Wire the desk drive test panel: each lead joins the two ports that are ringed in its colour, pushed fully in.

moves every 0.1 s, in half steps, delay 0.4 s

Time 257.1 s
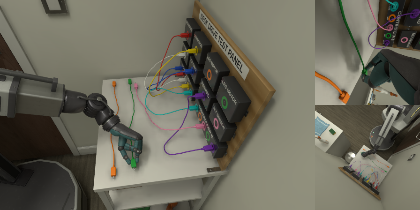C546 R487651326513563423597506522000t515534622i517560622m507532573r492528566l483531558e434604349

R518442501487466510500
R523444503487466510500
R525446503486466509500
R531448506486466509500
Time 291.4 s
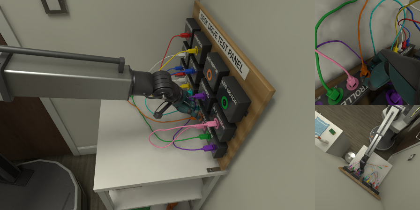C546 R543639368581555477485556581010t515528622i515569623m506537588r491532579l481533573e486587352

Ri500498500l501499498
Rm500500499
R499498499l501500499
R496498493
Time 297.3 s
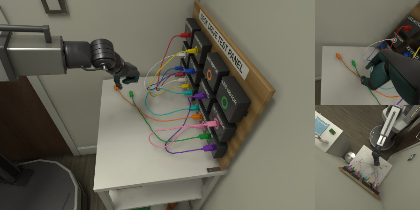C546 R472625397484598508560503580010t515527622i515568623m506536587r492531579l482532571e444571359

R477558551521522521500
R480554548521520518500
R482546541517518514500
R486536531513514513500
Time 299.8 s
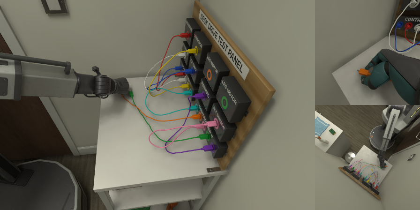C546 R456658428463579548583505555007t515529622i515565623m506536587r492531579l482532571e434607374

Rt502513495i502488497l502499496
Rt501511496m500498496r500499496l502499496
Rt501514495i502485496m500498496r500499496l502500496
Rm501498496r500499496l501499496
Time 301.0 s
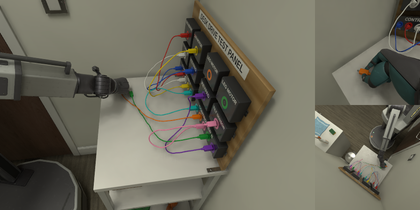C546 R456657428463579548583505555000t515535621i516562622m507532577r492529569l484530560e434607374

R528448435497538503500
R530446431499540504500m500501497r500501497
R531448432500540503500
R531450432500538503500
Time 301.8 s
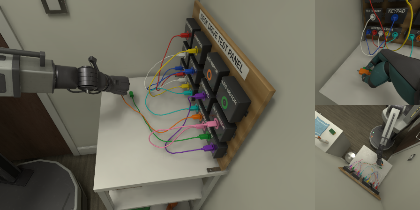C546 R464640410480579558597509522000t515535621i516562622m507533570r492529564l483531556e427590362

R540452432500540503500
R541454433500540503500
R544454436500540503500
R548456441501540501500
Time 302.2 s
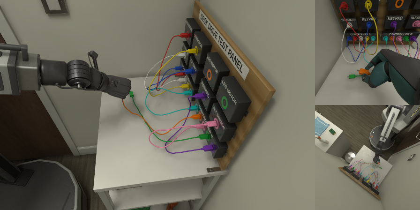C546 R472629396495578562599511494000t515535621i516562622m507533570r492529564l483531556e425581354

R551458449501540501500
R554458458501540501500
R558460465500540503500
R565462474500540503500
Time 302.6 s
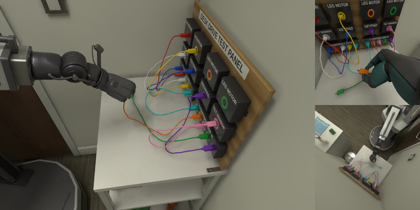C546 R482618381513578561592514463000t515535621i516562622m507533570r492529564l483531556e425572350

R571462483500542500500
R574464491500542500500
R576466497500540500500
R579466500500540500500
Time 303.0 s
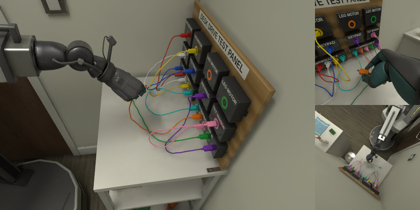C546 R492611373526578557580516442000t515535621i516562622m507533570r492529564l483531556e431565350

R581466499500540500500
R583466501501540501500
R583468501501540501500
R581470501500536500500
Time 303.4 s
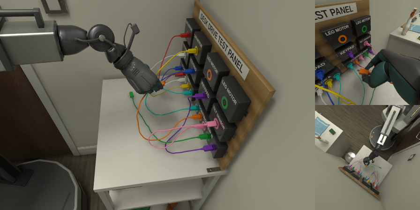C546 R509602371543578546556517419000t515535621i516562622m507533570r492529564l483531556e444559358

R574474500500532500500
R561480499500528500500
R545484497500522500500
R524490499
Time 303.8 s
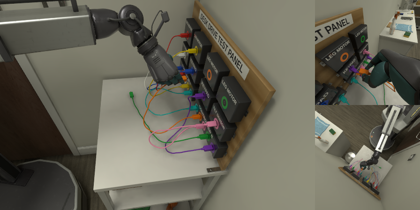C546 R527595371553578532530518406000t515535621i516562622m507533570r492529564l483531556e463553369

hold
hold
hold
hold
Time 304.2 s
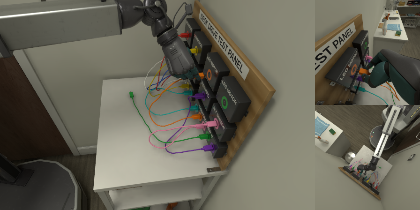C546 R538592371558579522514517403000t515535621i516562622m507533570r492529564l483531556e479549376

hold
R511500500500500503500
R517500503500500506500
R516500501
hold
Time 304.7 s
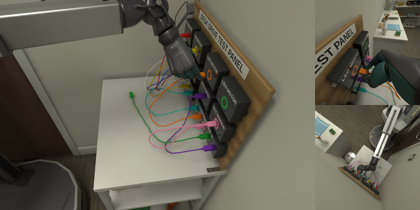C546 R539591371558579522513517402000t515535621i516562622m507533570r492529564l483531556e480548377

R501500499
Rt503513496
hold
hold
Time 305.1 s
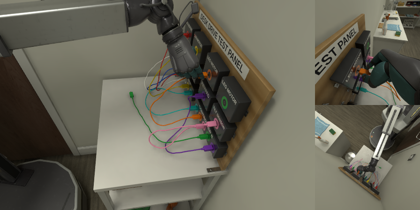C546 R541591371556580521512517402000t514535621i516562622m507533570r492529564l483531556e483548377

hold
hold
R506500497t503517493i503481494m500500501l501500501
R510500499t505529486i506469487m500500502r499501500l501500502
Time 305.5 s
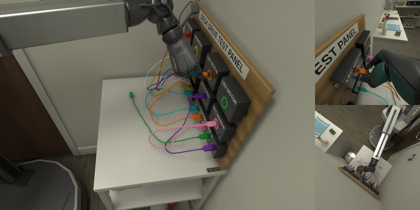C546 R541591371556580522513518402000t514535621i516562622m507533570r492529564l483531556e483548377

R511500500t507536480i508461481m500500501r499500499
R511500503t507536479l500500501
R514502506t508536479i508461480m500500499
R516504507r500500498
R517504506t508534480m500500499
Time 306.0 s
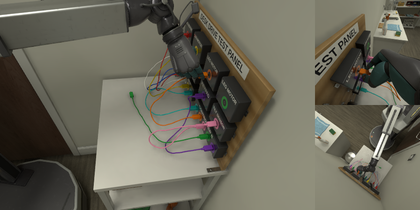C546 R541591371556580522512518402000t514535621i516561622m507533571r492529564l483531556e484548377

R518504507
Rt508535479i508461481
hold
hold
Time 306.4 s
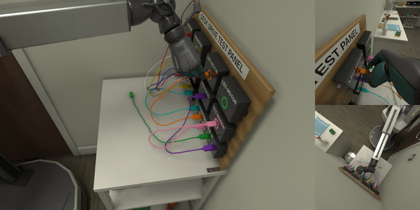C546 R542591372556580521512517402000t513537621i516562622m507533571r492529565l483531557e485548378

Rt510534480i508462482
hold
hold
hold
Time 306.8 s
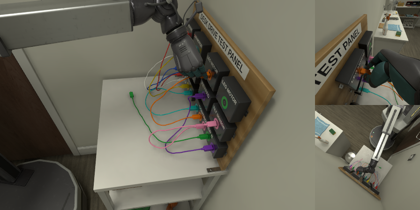C546 R544591372556580521512517402000t511538620i516563622m507533570r492529564l483531557e487548379

hold
hold
hold
hold
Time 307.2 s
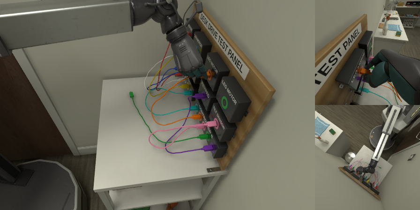C546 R544591372556580521512517402000t511538620i516563622m507533570r492529564l483531557e487548379

R504502499t506524489i505473491r500500499
R501502493t501506498i501494499
R500502494t500499500i500501500r499500500l499500500
R499500496r499500500l499500500
R497498494t500500499i500501500r500500499l501500500
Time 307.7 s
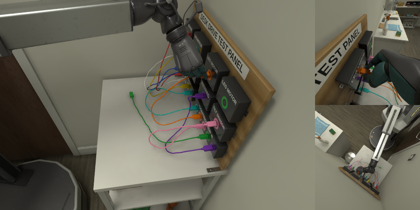C546 R544591372556580521512517402000t511538620i516563622m507533570r492529564l483531557e487548379

R493494493i500501500r501500500l501500500
R483486492t500498499i500504500
R470478490500498500500t501496500i500505501m500500503r500500503l500500502
R460472497500488500500t502493500i499504500m500500506l500500508
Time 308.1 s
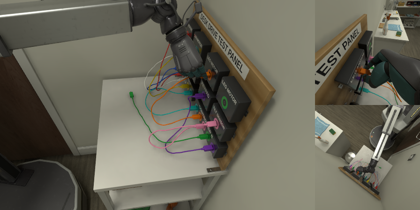C546 R544591372556580522513518402000t511535621i516565623m507533570r492529565l482531556e486548378

R452470506501476499500t503494501i500501500m500502511r499501509l500500510
R445474510501468496500i499499500m500502507l500500505
R436480510501464496500t502499501i500498500m500501504l500500505
R431490510503462497500m499501503r500501503l500500504
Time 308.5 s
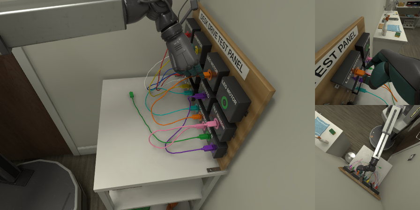C546 R539588371556580522514517403004t512532621i516569623m507533572r492529566l483531557e482546377

R429502511503460497500r500501503
R429514511503460497500m500501503r500501503l500501502
R428526513503460497500m500501503l500501502
R429538514503462497500m500501503l500501502
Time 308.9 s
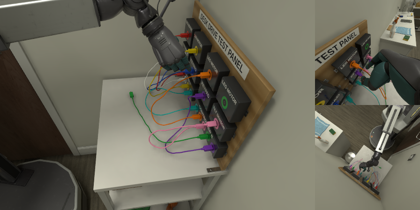C546 R526583374551578536537518409009t515527622i515568623m507534580r492530574l482531565e467542371

R432546514501462499500m500501503l500501502
R435552514501460499500
R438558517503460497500
R441564520503460497500m500500501
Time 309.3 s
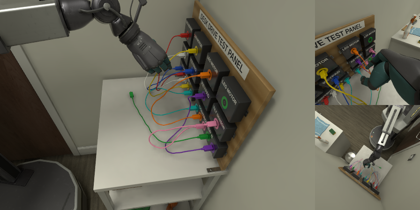C546 R511587377540577550562518423009t515527622i515567623m506535584r492531577l482531569e450545363

R445568521501460499500
R449572523500460497500
R453576524500462497500
R456580527500462497500
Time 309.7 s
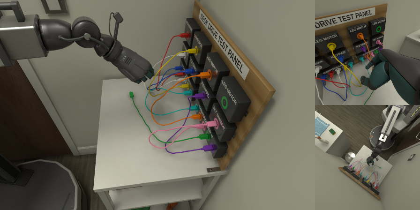C546 R496598382526575561581517444010t515527622i515567623m507536586r492531578l482532570e437554356

R462584530501460499500
R469586534500460497500
R477586537501460496500
R487584541501460496500
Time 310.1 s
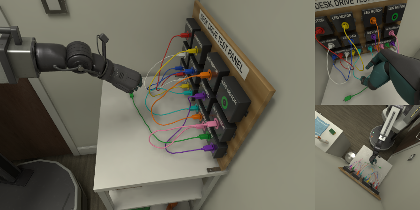C546 R484614387510575566594514469010t515527622i515567623m506536587r492531578l482532570e430567352

R496582544501460496500
R504578547501462496500
R510572547503464494500
R513560544504468496500
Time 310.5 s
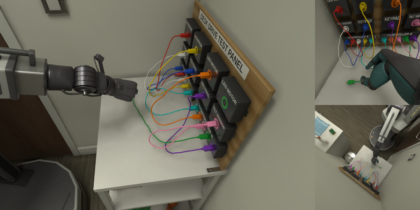C546 R477631395494574567599511496010t515527622i515567623m506536587r492531578l482532570e430582351

R513544535503474497500
R509524520501486499500
hold
R501500499
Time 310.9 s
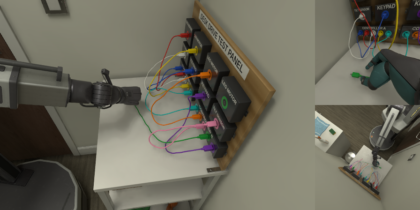C546 R477647405480574564597507523010t515527622i515567623m506536587r492531578l482532570e439598355

hold
R501500501
R496506513
R493512524
R493520527
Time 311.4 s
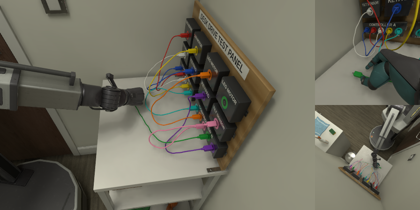C546 R478651408475574563595505531010t515527622i515567623m506536587r492531578l482532570e444604357

R493524524500502500500
R494524514
R497520506
R499512501
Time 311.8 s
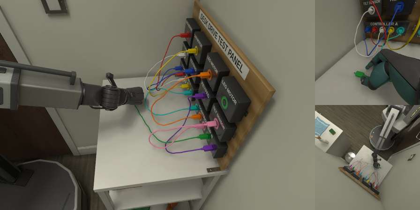C546 R478652410475574563595506531010t515527622i515567623m506536587r492531578l482532570e444605360

hold
hold
Rt500502500i500497500
Rt500505500i501494499
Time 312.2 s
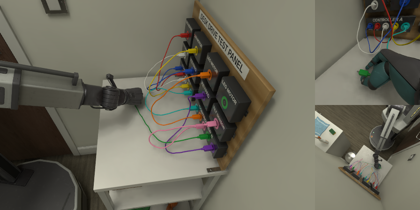C546 R476658415476574563595506530010t515527622i515567623m506536587r492531578l482532570e443609363

Rt500508500
Rt500505500
Rt500504500i500498500
Rt500503498i500502500m500500499
Rt501508497i501495499m500499497r500499497l501500498
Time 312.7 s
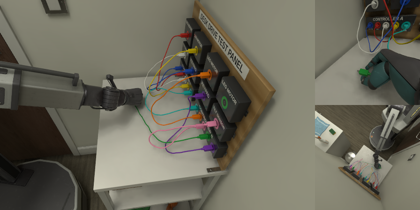C546 R476658415476574563595505530007t515529622i515565623m506536587r492531578l482532570e443610363

Rt501511496i501491498m500498496r500499496l502499496
Rt500504499i500495499m500498496r500499496
Rt500504499i500495499m500498496r500499496l502499496
Rm500498496r500499496l501499496
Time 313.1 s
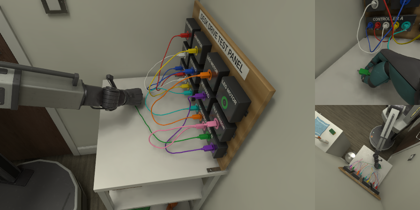C546 R476658415476574563595506530002t515533622i516563622m506536587r492531578l482532570e443610363

Rm500499496r500499496
Rm500499496r500499496l500500497
R501498499t500505499i501494499m500499496r500499496
R501486499t500506499m500499496r500499496l501500498
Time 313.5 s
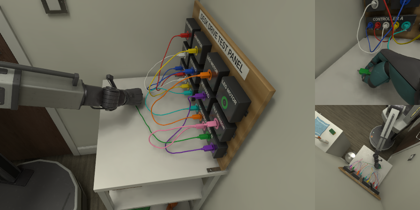C546 R476658415476574563595506530000t515535621i516563622m507534582r492530574l483531566e443610363

R500474494499500501500t500507498i501492498m500500496r500500496l501500498
R496462476499502507500t500509498i501492498
R490452456500508511500
R487440439500512517500t501509497m500500498r500500497l500501499
R483432429500514520500
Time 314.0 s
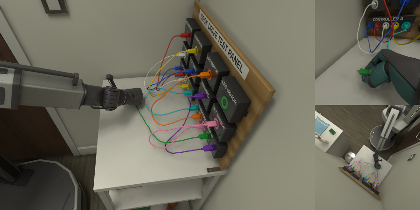C546 R476657415476574563595506530000t515534622i516562622m507532576r492528569l483531561e443609363

R484426425500516520500t502511497i502490498m500500498
R486424424500516520500t502512496i502487497m500500498r500500497
R489422424500520520500t502514495i502485496l501500500
R493422422500524520500t502515494i502484495
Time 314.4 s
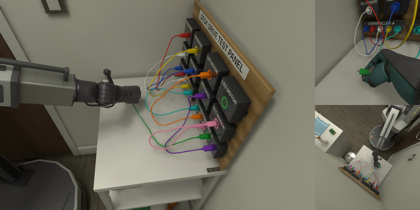C546 R475649409474573563596511527000t514535622i516562622m507533574r492528567l483531559e440599357

R500424421497528517500t503517493i503482495m500500499
R508428421496530516500t503518493i503482495
R518434419494532514500
R527442419494534511500i502483495
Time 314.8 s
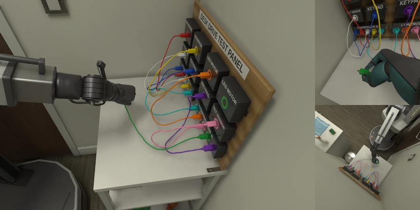C546 R471633394472569567596525515000t514535622i516562622m507533571r492528565l483531558e436583345

R534450418494536506500
R541458417494538503500
R548464415494538503500
R554470415494538500500
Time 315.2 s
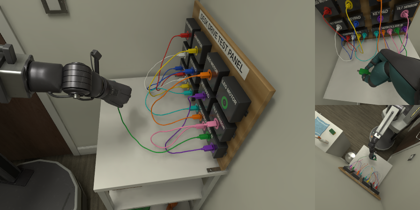C546 R472616376479568571592537492000t515535622i516561622m507533570r493528564l483531557e432569335

R556474421493538499500
R559476429493538496500
R561478442493538496500
R562478455494538494500
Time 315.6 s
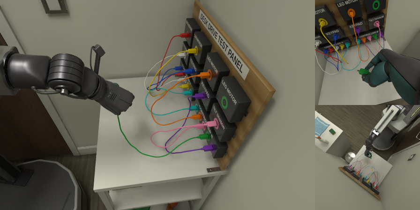C546 R481607359496570571585540466000t515535622i516562622m507533570r493528564l483531557e433560327

R565480469494538494500
R568480480493536493500
R569480490493536493500
R574482497493538493500
